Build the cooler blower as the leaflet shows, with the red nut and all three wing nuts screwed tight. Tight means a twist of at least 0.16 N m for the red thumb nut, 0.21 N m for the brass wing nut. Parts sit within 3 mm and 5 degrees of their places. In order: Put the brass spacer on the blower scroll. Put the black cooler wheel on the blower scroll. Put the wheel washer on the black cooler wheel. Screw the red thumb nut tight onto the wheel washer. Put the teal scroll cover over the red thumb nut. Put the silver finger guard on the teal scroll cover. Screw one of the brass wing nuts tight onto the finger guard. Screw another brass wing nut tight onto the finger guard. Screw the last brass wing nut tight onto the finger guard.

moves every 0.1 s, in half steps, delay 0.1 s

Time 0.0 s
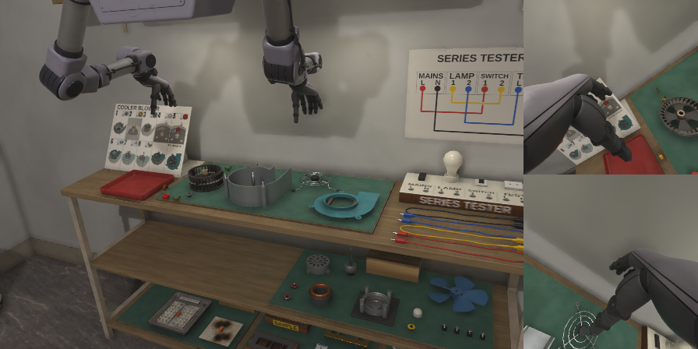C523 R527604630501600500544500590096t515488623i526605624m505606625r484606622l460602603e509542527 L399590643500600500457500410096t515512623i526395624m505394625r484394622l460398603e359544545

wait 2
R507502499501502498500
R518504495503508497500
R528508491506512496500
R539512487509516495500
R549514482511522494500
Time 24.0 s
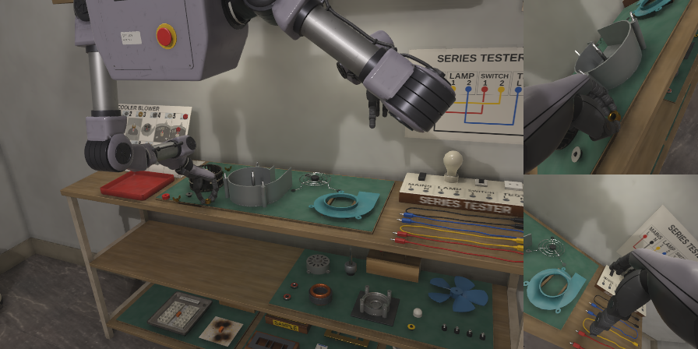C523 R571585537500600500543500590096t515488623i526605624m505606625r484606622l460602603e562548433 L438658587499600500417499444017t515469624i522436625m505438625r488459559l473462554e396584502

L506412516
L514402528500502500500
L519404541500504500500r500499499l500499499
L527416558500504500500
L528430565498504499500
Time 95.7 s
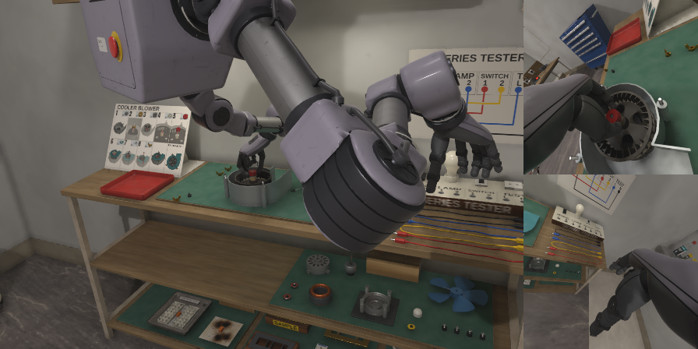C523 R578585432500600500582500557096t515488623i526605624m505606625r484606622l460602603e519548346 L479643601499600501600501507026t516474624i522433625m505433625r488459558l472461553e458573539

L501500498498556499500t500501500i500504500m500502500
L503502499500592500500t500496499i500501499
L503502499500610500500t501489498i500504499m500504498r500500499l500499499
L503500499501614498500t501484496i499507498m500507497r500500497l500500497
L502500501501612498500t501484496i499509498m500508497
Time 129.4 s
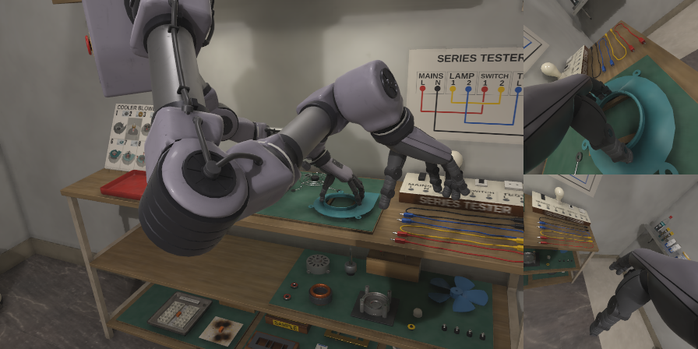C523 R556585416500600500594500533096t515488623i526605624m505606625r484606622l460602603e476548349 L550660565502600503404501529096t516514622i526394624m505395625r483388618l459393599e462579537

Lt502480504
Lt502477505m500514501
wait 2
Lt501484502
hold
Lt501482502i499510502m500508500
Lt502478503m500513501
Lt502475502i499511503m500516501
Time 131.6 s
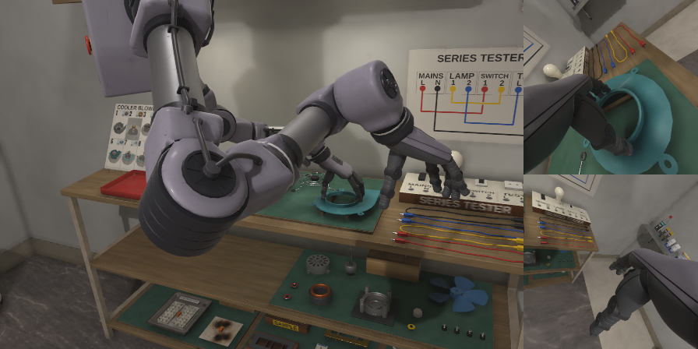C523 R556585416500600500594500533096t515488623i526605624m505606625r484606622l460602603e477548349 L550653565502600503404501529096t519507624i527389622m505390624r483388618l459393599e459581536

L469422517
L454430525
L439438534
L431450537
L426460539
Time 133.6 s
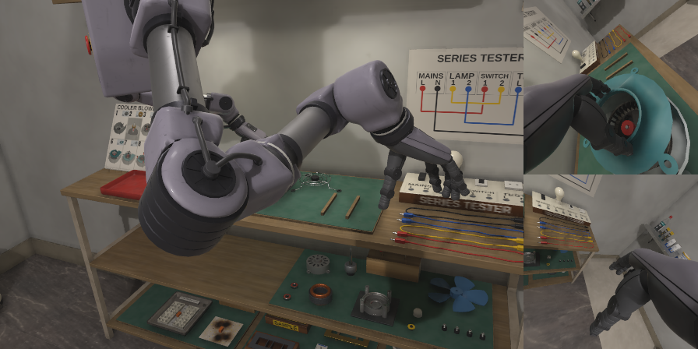C523 R556585416500600500594500533096t515488623i526605624m505606625r484606622l460602603e477548349 L482636601502600504404501529096t519507624i527389622m505390624r483388618l459393599e390556580

hold
hold
hold
L489502500503502499500
L480506500503504499500
L475510502503504499500
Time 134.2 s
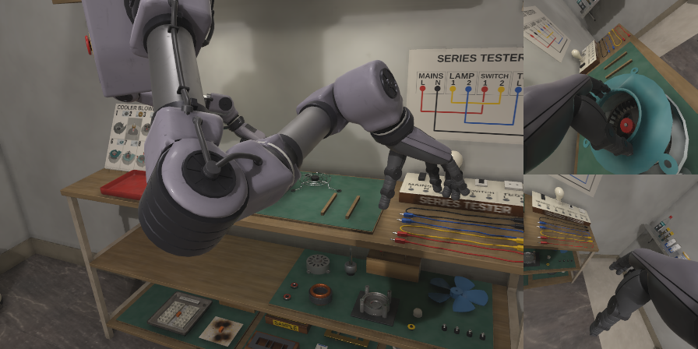C523 R556585416500600500594500533096t515488623i526605624m505606625r484606622l460602603e477548349 L481636601502600505405501530096t519507624i527389622m505390624r483388618l459393599e388554581

L481512503503504499500
L488512501
L496512500
L498512499
L500514500
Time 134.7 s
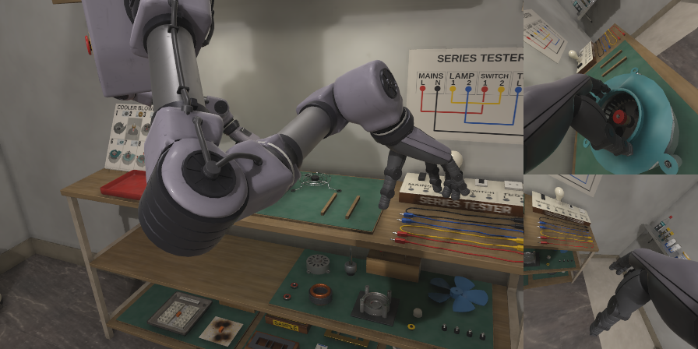C523 R556585416500600500594500533096t515488623i526605624m505606625r484606622l460602603e476548349 L478639601503600506405501532096t519507624i527389622m505390624r483388618l459393599e388555580

L500516500
L502514501
L500512500
L500510500
hold
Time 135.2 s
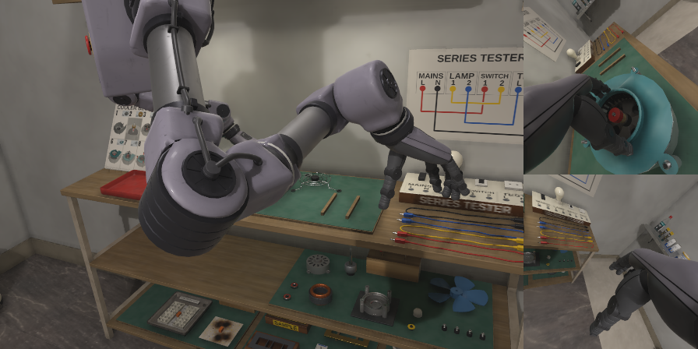C523 R556585416500600500594500533096t515488623i526605624m505606625r484606622l460602603e476548349 L478643601503600506405501532096t519507624i527389622m505390624r483388618l459393599e389558577

hold
hold
L500502500t499496501i499507503m500510502
Lt501500500i500501500m500500501
Lt500501500i500500499m500499500r500499500l500499500
Li500499499m500499499r500499499l500499499
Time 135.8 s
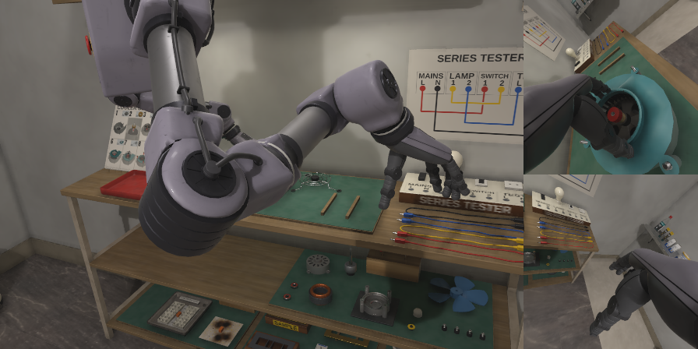C523 R556585416500600500594500533096t515488623i526605624m505606625r484606622l460602603e476548349 L478644601503600506405501532096t520511623i527388621m505389624r483388618l459392599e389559577

Li500498499m500499498r500498499l500499499
Lt500500501m500499498r500498498l500499499
Lt500503499i500496497m500495496r499495497l499494495
Lt498509497i501494496m500492495r499492495l498493494
Lt496512494i500496497m500494496r499494496
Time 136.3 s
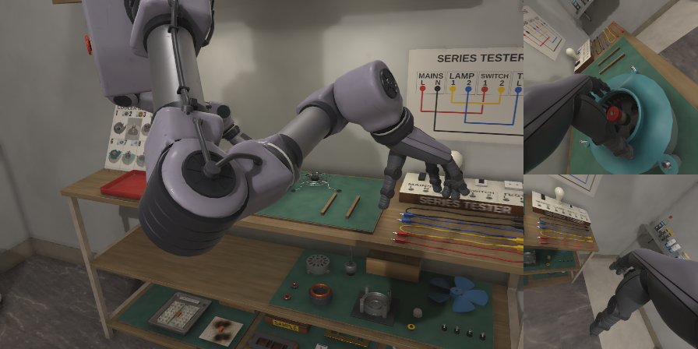C523 R556585416500600500594500533096t515488623i526605624m505606625r484606622l460602603e476548349 L478644601503600506405501532096t519514622i527384618m505384619r483382614l459391598e389559577

Lt496507496i500500499m500499499r500498498l499497497
Lt498501499i500503502m500502502r500501501
Lt499498500i500503502m500503502r500502502
Li500503502m500503502r500503502
Lt500499500i500503502m500503502r500503502l500498498
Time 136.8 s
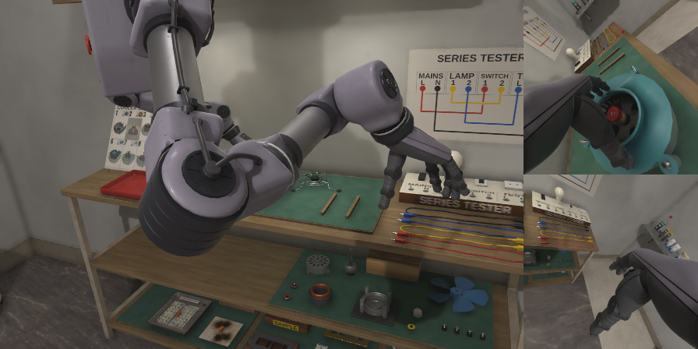C523 R556585416500600500594500533096t515488623i526605624m505606625r484606622l460602603e476548349 L478644601503600506405501532096t515519619i527385619m505384620r483381614l459391598e389559577

Li500503502m500503502r500503502l500499499
Lr500503502l500499499
L500494500r500503502l500499499
L500480500r500503502l500499499
L499468502l500499499
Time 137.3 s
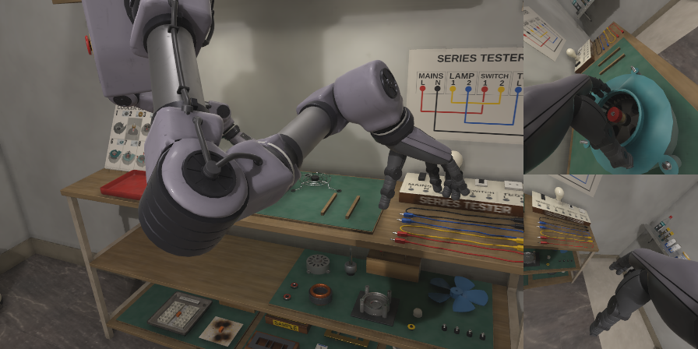C523 R556585416500600500594500533096t515488623i526605624m505606625r484606622l460602603e476548349 L478642601503600506405501532096t515519619i527388621m505387622r483386617l459394600e389557578

L499460502
L500458500l500498499
L500464500
L500476500
Ll500498498
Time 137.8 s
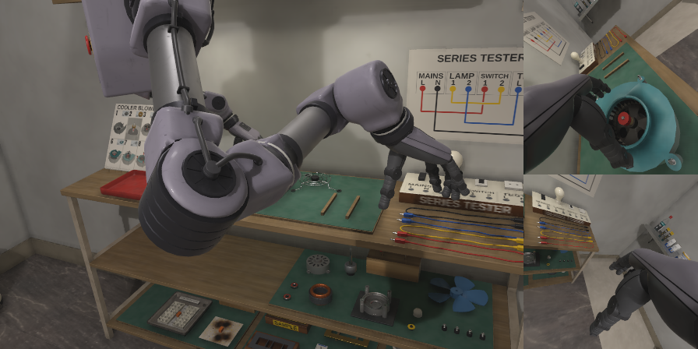C523 R556585416500600500594500533096t515488623i526605624m505606625r484606622l460602603e477548349 L478633601503600506405501532096t515519619i527388621m505387622r483387618l459393600e386547585

hold
hold
L500500500l499497498
Lt500498501i500502501m500501500r501508502l499497498
Lt500496503i500504503m500503502r504541499l504518507
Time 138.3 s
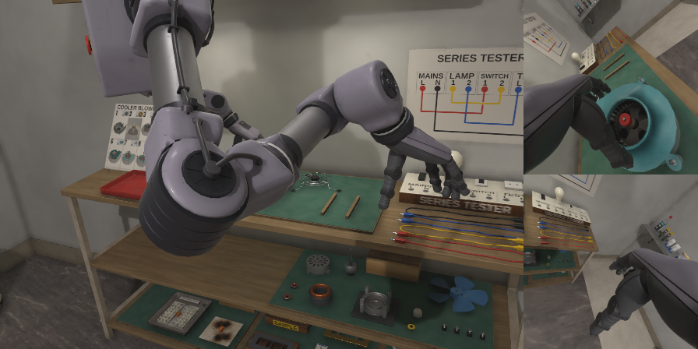C523 R556585416500600500594500533096t515488623i526605624m505606625r484606622l460602603e476548349 L478632601503600506405501532096t515519619i527389621m505387622r483389619l459392599e386547585

Lt500494503i499506503m500505503r506567474l512555501
Lt500494503m500505503r504556453l513567471
Lt500497501m500504502r501527453l508543455
Ll502514466
Ll500500485
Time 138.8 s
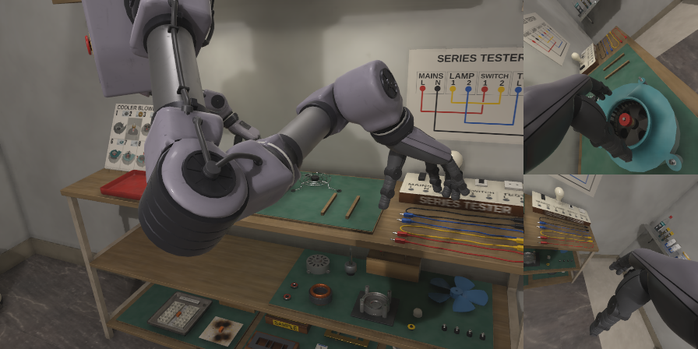C523 R556585416500600500594500533096t515488623i526605624m505606625r484606622l460602603e476548349 L478632601503600506405501532096t516512623i526395624m505394625r489460569l473463566e386547585

Lr500500497l500500494
hold
hold
hold
L518500504500496500500t499492502i499506502m500502500
L542502508497492501500t499489502i499510502m500505500
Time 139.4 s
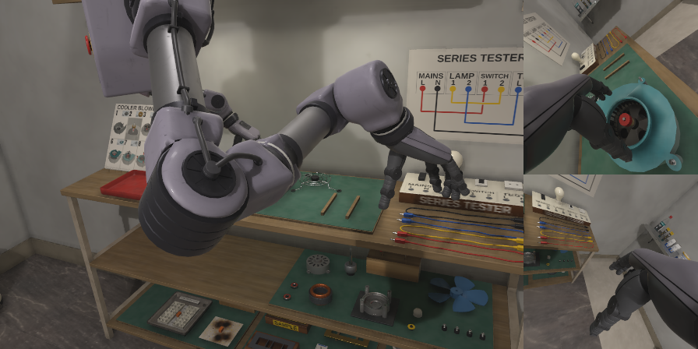C523 R556585416500600500594500533096t515488623i526605624m505606625r484606622l460602603e476548349 L478632601503600506405501532096t516512623i526395624m505394625r489460566l473463560e386548585

L570504514497486501500t500487501i499512501m500508500
L589504517497484501500t500488500i499511500m500510500
L600506520497480501500t500489500i499509499m500510500
L602508521499480502500t500490500i499509500m500510500
L604510522499480502500t500489500i499510500m500510500
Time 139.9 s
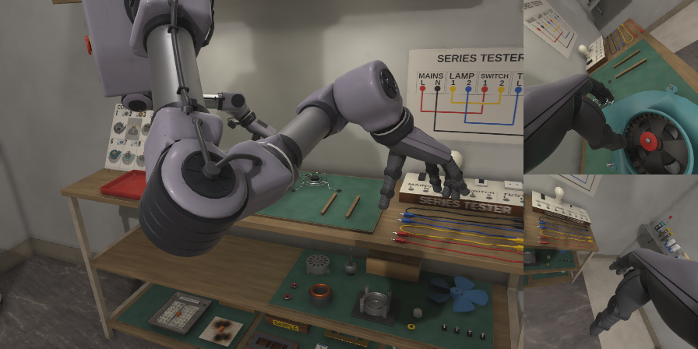C523 R556585416500600500594500533096t515488623i526605624m505606625r484606622l460602603e476548349 L498634605501600503402501518068t515493624i524413625m505407625r489460566l473463560e407569574

L602512521499480502500t500489500i499510500m500511500
L602516521498480499500t500490500i499510500m500511500
L600522520498480499500t500492500i500505500m500511500
L594532520500480500500t500498500i499505500m500511500
L583538519500484500500t500498500i500504500m500505500
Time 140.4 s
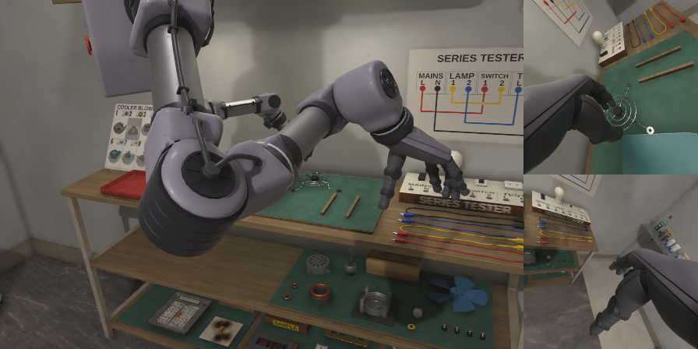C523 R556585416500600500594500533096t515488623i526605624m505606625r484606622l460602603e476548349 L525638610500600500400500501038t515478625i523426626m505425625r489460566l473463560e439577566

L558540513500488500500t500498499
L530534507t501487497i499507498m500505498r500500498l500499498
L507524503t500499500i500501500m500502500r500501500l500499500
L501508503502498501500t500496499i500503499m500504499r500500499l500500499
Lt499505502i500497501m500498501r500500501l500500501
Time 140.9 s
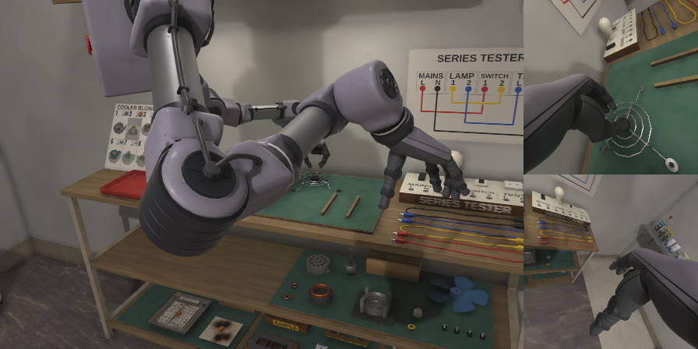C523 R556585416500600500594500533096t515488623i526605624m505606625r484606622l460602603e476548349 L535646612500600500400500494026t515472623i522433625m505431625r489460565l473462559e452574564

Lt500504501
Lm500498501l500500501
hold
hold
L497522501
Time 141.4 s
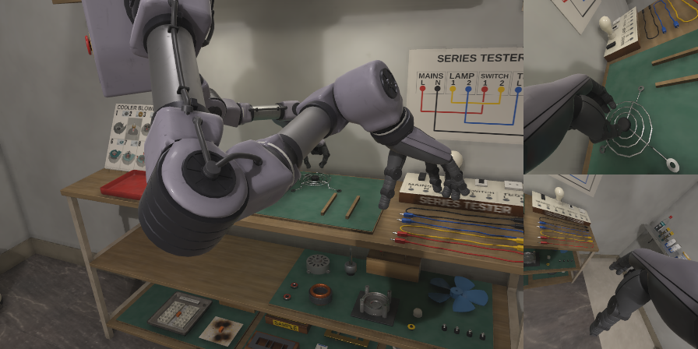C523 R556585416500600500594500533096t515488623i526605624m505606625r484606622l460602603e476548349 L535646613499600500400500493031t515476624i522430626m505430626r489460566l473462560e452575564

L497540503
L497548501
L499540502501500498500
L500532500
L500520500
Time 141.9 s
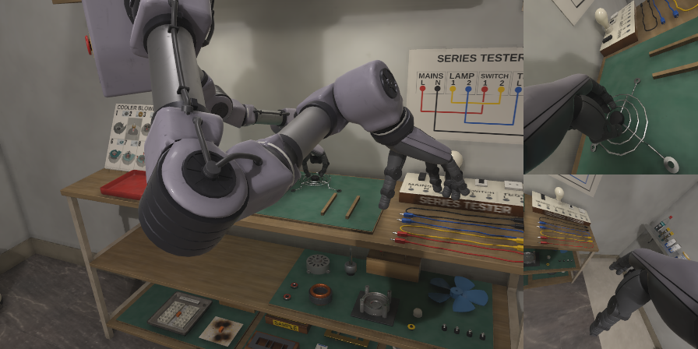C523 R556585416500600500594500533096t515488623i526605624m505606625r484606622l460602603e476548349 L535656613500600500400500493032t515476624i522430626m505430626r489460566l473462560e458572564

hold
hold
Lt500498500
Lt500497500
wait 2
Lt500498500i500504500m500504500
Li499506500m500506500
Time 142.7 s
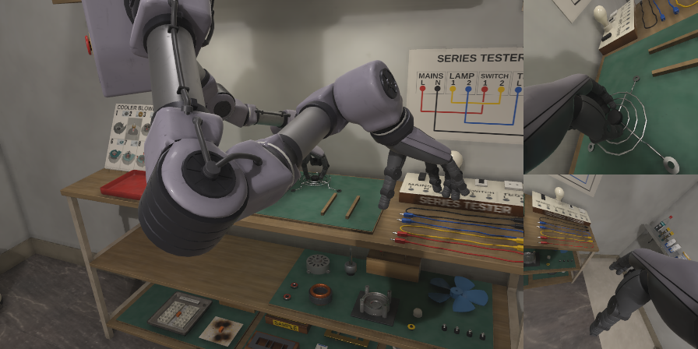C523 R556585416500600500594500533096t515488623i526605624m505606625r484606622l460602603e476548349 L535657613500600500400500493032t515478625i522431626m505431626r489460566l473462560e459572564

Li499506500m500506500
Lt500494499i500502499m500501499
Lt500489498i500503498m500502498r500500498l500500498
Lr500500497
Lr500500497l500500497
Lr500500497
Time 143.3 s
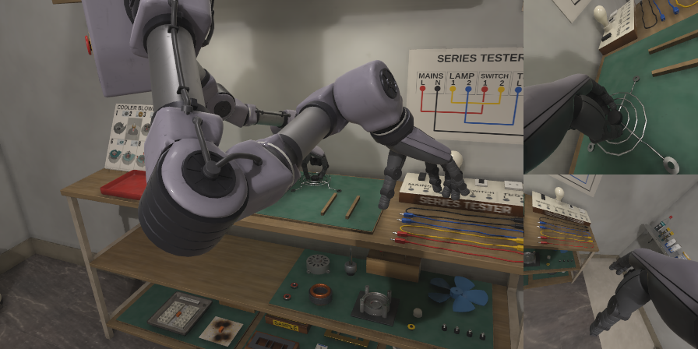C523 R556585416500600500594500533096t515488623i526605624m505606625r484606622l460602603e476548349 L535657613500600500400500493030t515478625i522433625m505433625r489460563l473462558e459572564

Ll500500498
hold
Lr500499498l500499498
hold
hold
L500502500
L502500501
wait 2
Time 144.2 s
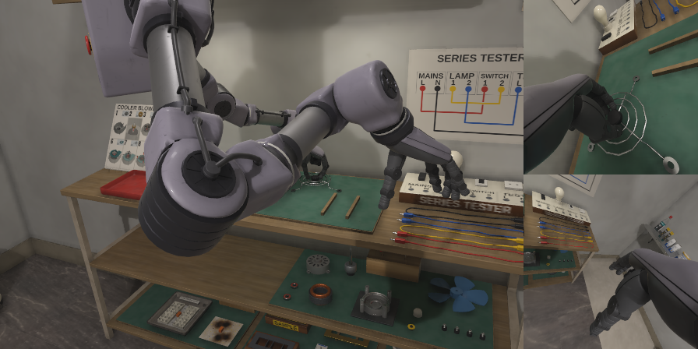C523 R556585416500600500594500533096t515488623i526605624m505606625r484606622l460602603e476548349 L535657613499600500400499493029t514477625i522433625m505433625r488459560l473461554e459571564

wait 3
Lt501491498m500502499r500500501
Lt501494499i500501500m500500499r500501503l500501502
Lt501498499i500498500m500498500r500501505l500501504
Lt500499500i500498500m500497500r500501505l500501505
Li500498500
hold
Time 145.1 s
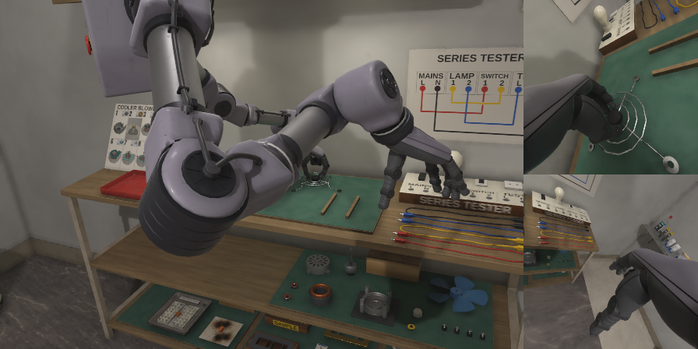C523 R556585416500600500594500533096t515488623i526605624m505606625r484606622l460602603e476548349 L535657613500600500400500493033t515477625i523430625m505430625r489460566l473462559e459571564

Lt501498500
L499494497
L501482498
L500470500
L501458503t499500500
L498460499t500501500
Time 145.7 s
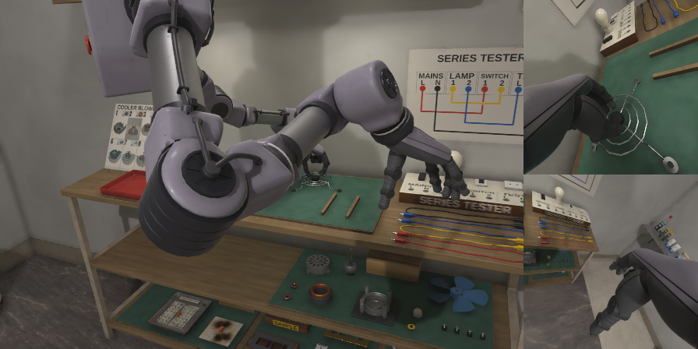C523 R556585416500600500594500533096t515488623i526605624m505606625r484606622l460602603e477548349 L535652613500600500400500493031t515476625i523430625m505430625r489460566l473462560e454574564

L501466498
L500478500
hold
hold
L500500500
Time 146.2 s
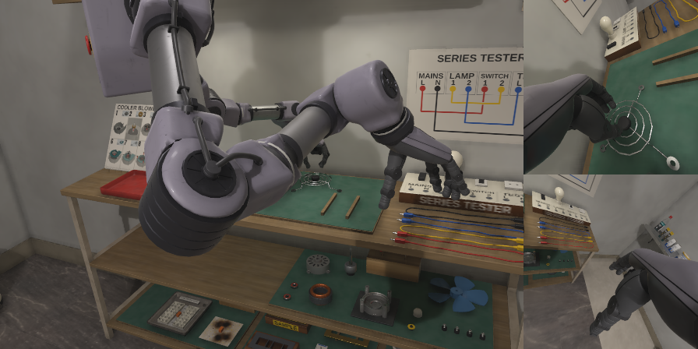C523 R556585416500600500594500533096t515488623i526605624m505606625r484606622l460602603e477548349 L535646613500600500400500493032t515477625i523430625m505430625r489460566l473462560e451575564

hold
hold
hold
L501520498
L503540499500498500500
L503546499
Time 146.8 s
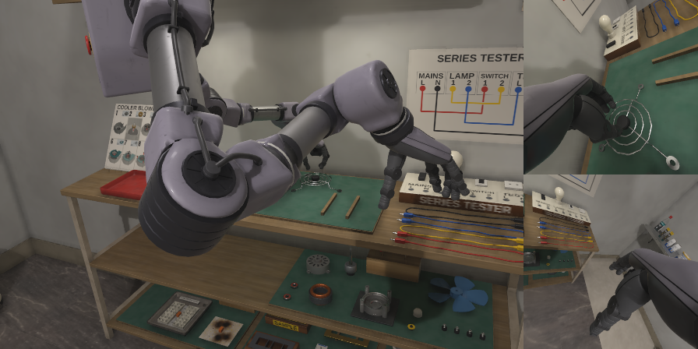C523 R556585416500600500594500533096t515488623i526605624m505606625r484606622l460602603e476548349 L535650613500600500400500493032t515477625i523430625m505430625r489460566l473462560e454574564

L502540501
L500532500
L500520500
L502510501
L500504500
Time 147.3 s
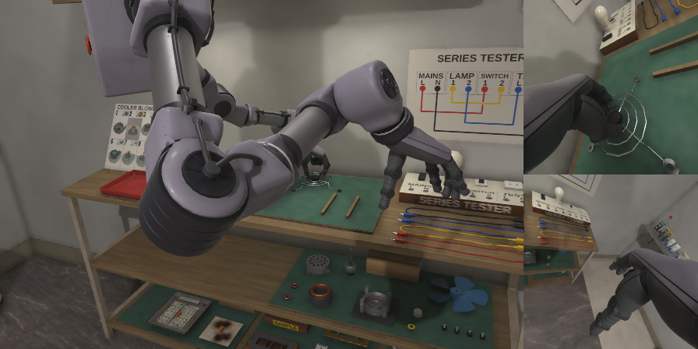C523 R556585416500600500594500533096t515488623i526605624m505606625r484606622l460602603e476548349 L536657613500600500400500492033t516478625i523430625m505430625r489460566l473462560e459571564

hold
Lt498497499
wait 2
Li500502500m500501500
Lt500501500i500504500m500504500
L498502499499500502500
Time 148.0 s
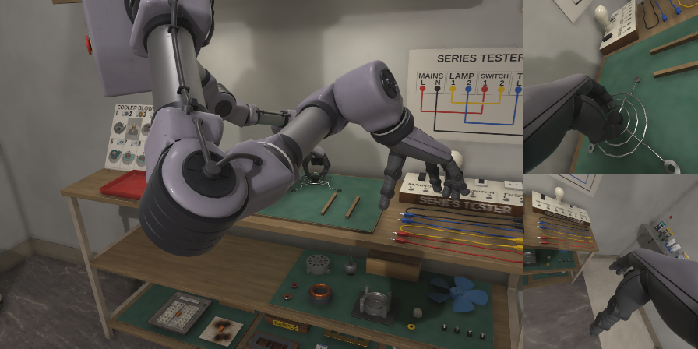C523 R556585416500600500594500533096t515488623i526605624m505606625r484606622l460602603e476548349 L536657613500600500400500492031t514476624i522431625m505430625r489460566l473462560e459571564

Li500505500m500504500
Li500499500m500499500
Lt501496500i500501500m500501500l500500499
Lt501491499i500504499m500503499r500500497l500500497
Lt501489498i500506499m500505499
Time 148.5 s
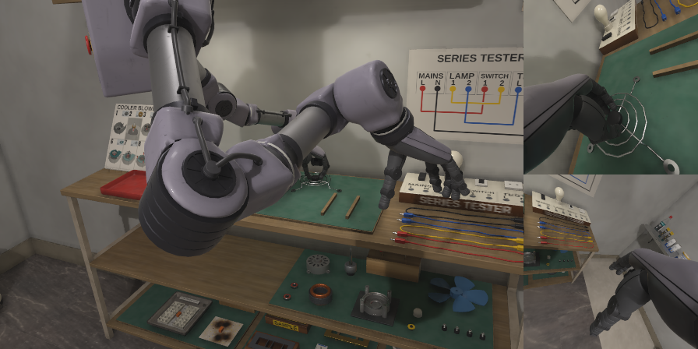C523 R556585416500600500594500533096t515488623i526605624m505606625r484606622l460602603e476548349 L535657613499600500400499492025t515474624i522434625m505434625r489460565l473462558e460571564

L500500500r500500497l500500497
Lt501489498i500506499m500506499r500500497l500500498
Lm500506498l500500498
Lr500500497l500500498
Lr500499497l500499498
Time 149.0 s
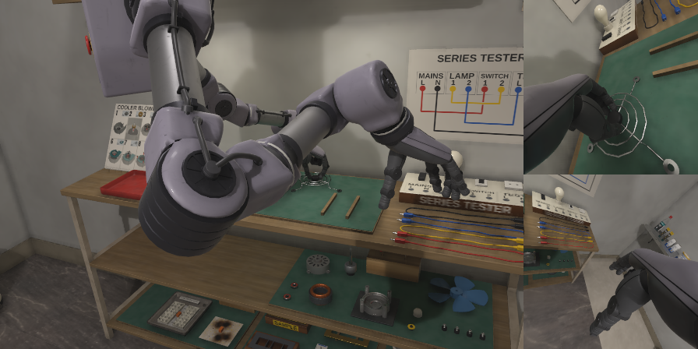C523 R556585416500600500594500533096t515488623i526605624m505606625r484606622l460602603e476548349 L535657613500600500400500492024t514474624i522435626m505435625r489460560l473462554e460571564

hold
Lr500499498l500499498
L500498500
L500482500
L499466502r500499499l500499499
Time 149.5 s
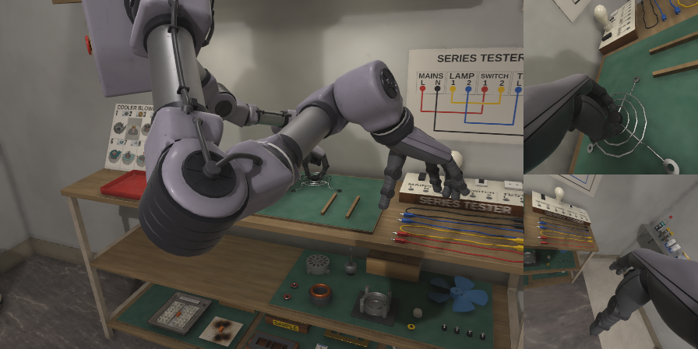C523 R556585416500600500594500533096t515488623i526605624m505606625r484606622l460602603e476548349 L535656613500600500400500492024t514474624i522435626m505435625r488459557l473461552e459572564

L499452502
L500446500
L501440498
L498440499
L496432500500502500500
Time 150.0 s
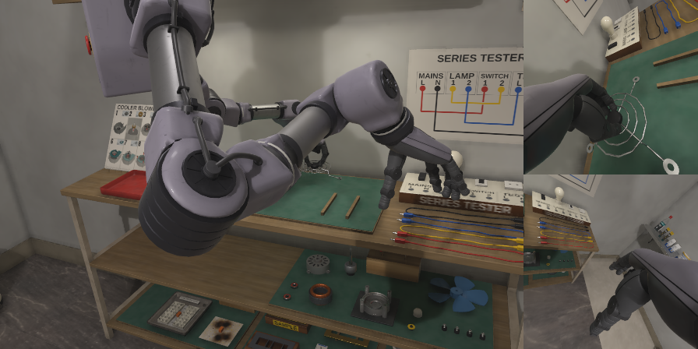C523 R556585416500600500594500533096t515488623i526605624m505606625r484606622l460602603e477548349 L535642613499600500400499492024t514474624i522435626m505435625r488458556l472460551e450575564

L487422499500504500500
L469416495500506500500
L450416489498510499500
L429424484498516499500
L414440482497520501500
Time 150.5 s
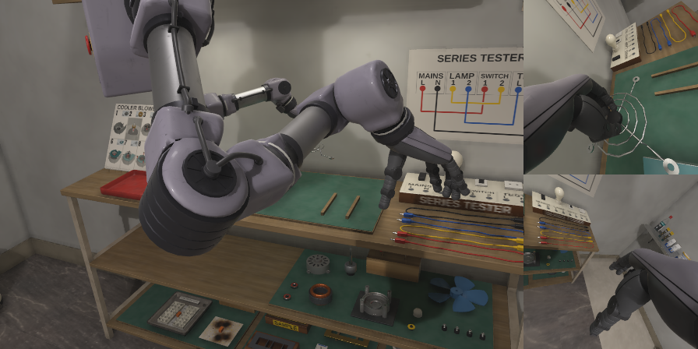C523 R556585416500600500594500533096t515488623i526605624m505606625r484606622l460602603e477548349 L525621611500600501400500500024t514474624i522435626m505435625r488458556l472460551e432574571

L404458479497522501500
L399472477497522501500
L393486475498524499500
L395500475498524499500
L399516477497522501500
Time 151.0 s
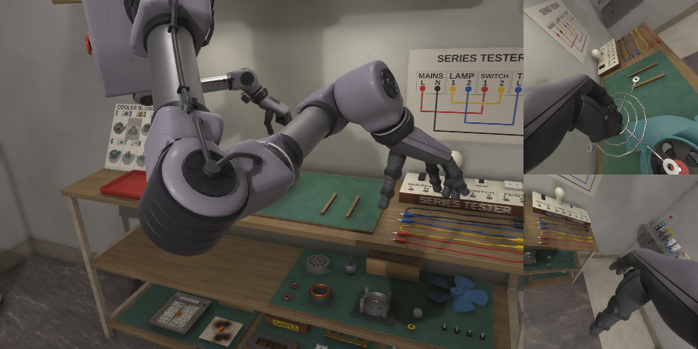C523 R556585416500600500594500533096t515488623i526605624m505606625r484606622l460602603e477548349 L499614605500600501402500520024t514474624i522435626m505435625r488458556l472460551e400555587

L399530477497522501500
L412548481498518499500
L428562485498516499500
L456562491
L480548496499504502500
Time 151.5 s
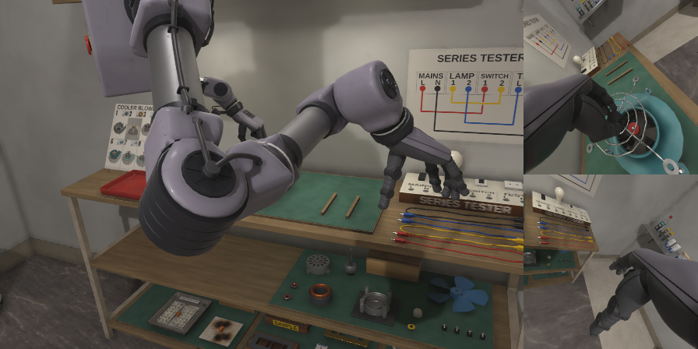C523 R556585416500600500594500533096t515488623i526605624m505606625r484606622l460602603e477548349 L479627600500600500406500534024t514474624i522435626m505435625r488458556l472460551e388540591

L495526498
L499508502500502500500
L499500502
hold
hold
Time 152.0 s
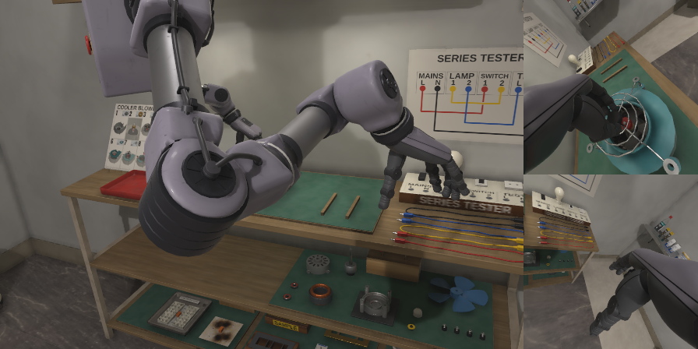C523 R556585416500600500594500533096t515488623i526605624m505606625r484606622l460602603e476548349 L479630600500600500406500535024t514474624i522435626m505435625r488458556l472460551e388545588

hold
hold
L500508500499500502500
L502518496
L503520497499500502500
L503514497
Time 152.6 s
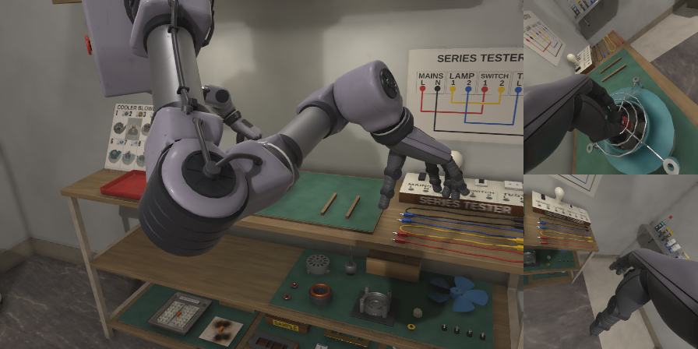C523 R556585416500600500594500533096t515488623i526605624m505606625r484606622l460602603e476548349 L479632600499600499406499535024t514474624i522435626m505435625r488458556l472460551e389549586

L500512500
L500512500502500501500
L500514500
L500516500
L499514502
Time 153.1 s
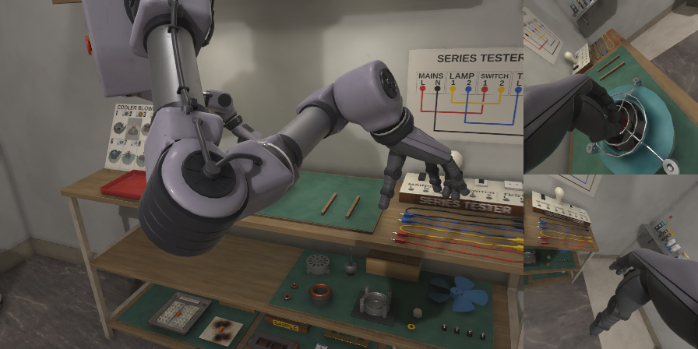C523 R556585416500600500594500533096t515488623i526605624m505606625r484606622l460602603e476548349 L479636599498600500406498535024t514474624i522435626m505435625r488458556l472460551e390554582

L500510500
hold
L500502500
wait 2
Lt501491498i500504499m500503499r500499500
Lt500497500i500501500m500501500
Lt500501500i500499500m500499500r500501500
Lr500501500
Lt500501500i500499500m500499500
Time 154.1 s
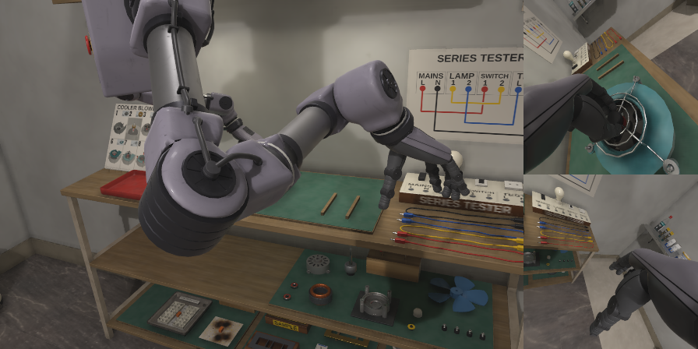C523 R556585416500600500594500533096t515488623i526605624m505606625r484606622l460602603e476548349 L479638600498600500406498535027t514475624i522434626m505434625r488458556l472460551e390555581

Lt500501500i500499500m500499500
Lt500503500i500497500m500497500
Lt500504500
hold
Lt500504500
Lt500505500i500498500
hold
Li500497500
Lt500505501
hold
L498500499i500497501m500499500
L498486499
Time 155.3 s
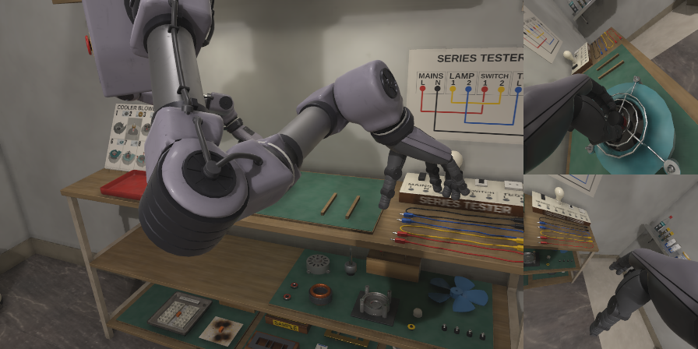C523 R556585416500600500594500533096t515488623i526605624m505606625r484606622l460602603e476548349 L479637600498600500406498535032t514479624i522432625m505431625r488458556l472460551e390555581

L498466499
L501442503t500498500i500498500r500501502l500501502
L501430503t501495500i500500499r500501505l500501504
L500436500r500502506l501502505
L501454498i500501500r500501506l500501505
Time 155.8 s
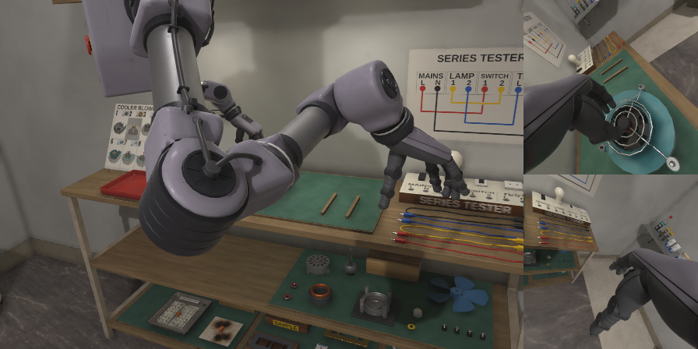C523 R556585416500600500594500533096t515488623i526605624m505606625r484606622l460602603e477548349 L479624600498600500406498535033t515478625i523430625m505431625r489460561l473462555e388536594

L501474498m500499500r500500505l500501504
hold
hold
Ll500500501
hold
